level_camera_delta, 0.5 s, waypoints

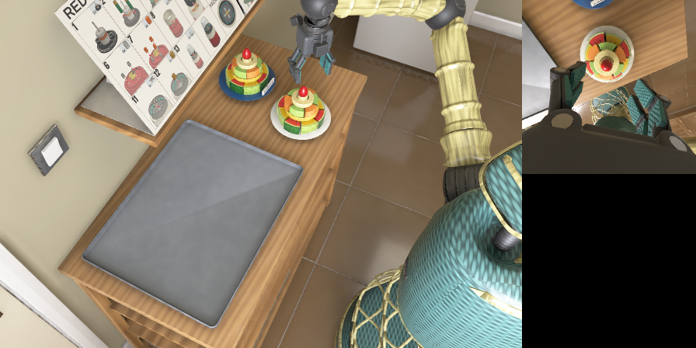R 145 961 967, 1 100 1, 93 -1 37, 79. Camera 2036, 1 84 54, 100 -1 0

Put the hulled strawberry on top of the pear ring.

done
